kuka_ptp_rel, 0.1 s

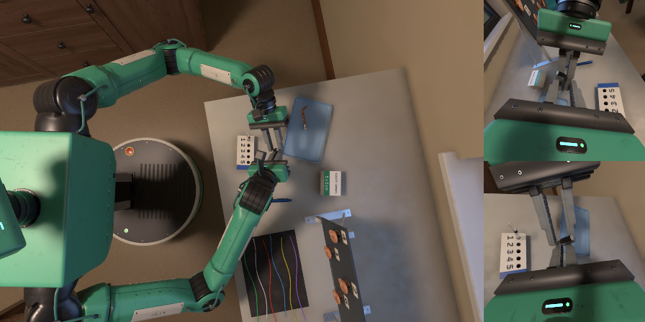R joints 54 6 -54 96 -134 71 -34, 620 156 141, 37 64 -68, 87 1 49, 6. L joints 31 36 -17 108 -95 74 -70, 608 172 162, 30 -81 -50, -87 -1 -50, 22. Torso joints 567. Camera 500 68 1060, 1 6 -100, 100 2 1

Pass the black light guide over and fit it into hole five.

R: GRIP(0.3)
L: PTP_REL {A1 -0.09, A2 0.43, A3 0.39, A4 0.25, A5 0.46, A6 0.20, A7 0.04}
